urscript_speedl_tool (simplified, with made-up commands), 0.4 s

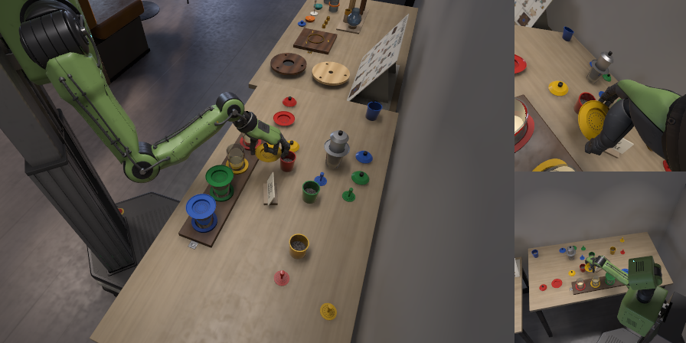R 33 792 736, 2 100 0, 100 -2 -5, 80, tips 15 -1 124, 24 94 125, 6 94 125, -10 40 63. Base. Camera 900, 0 77 64, 100 0 0

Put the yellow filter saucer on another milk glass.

speedl(in_tool([0.013, -0.105, -0.051, -0.01, 0.00, -0.11]), a=5)
rq_move(81)
set_thumb([0.000, 0.000, 0.000])
set_index([0.000, 0.000, 0.000])
set_middle([0.000, 0.000, 0.000])
set_ring([0.000, 0.000, 0.000])
set_base([0.000, 0.000, 0.000])
